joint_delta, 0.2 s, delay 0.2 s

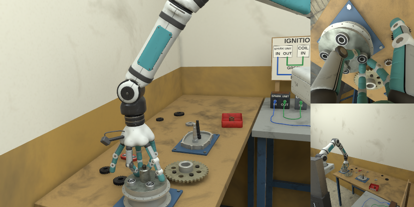R joints 3 54 90 3 37 108, 630 -18 91, -3 4 -100, -40 -92 -2, 24, tips 0 -21 147, 90 -29 145, 11 16 145, -11 16 147, -89 -29 146. Torso joints 860. Camera 449 840 540, 13 -95 -27, -99 -12 -8

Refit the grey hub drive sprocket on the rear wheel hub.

R502458534502492496532t500484499i518494489m511515501r489514499l480494487
